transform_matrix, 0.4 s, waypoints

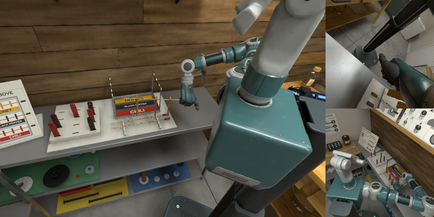R 255 -360 136, 22 -5 -97, -64 75 -18, 0, tips 54 100 78, 23 47 56, 5 44 53, -12 42 47, -29 43 47. Base. Camera 146 370 760, 23 -71 -67, -93 -37 7
matrix: -0.740 -0.635 0.220 0.255 -0.660 0.750 -0.054 -0.360 -0.131 -0.185 -0.974 0.136; gripper: 0.000; thumb: 0.054 0.100 0.078; index: 0.023 0.047 0.056; middle: 0.005 0.044 0.053; ring: -0.012 0.042 0.047; little: -0.029 0.043 0.047
base: 0.000 0.000 0.000

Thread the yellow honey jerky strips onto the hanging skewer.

matrix: -0.701 -0.677 0.225 0.193 -0.707 0.700 -0.098 -0.456 -0.091 -0.228 -0.969 0.144; index: 0.023 0.049 0.055; middle: 0.005 0.047 0.053; ring: -0.012 0.043 0.046; little: -0.029 0.044 0.046
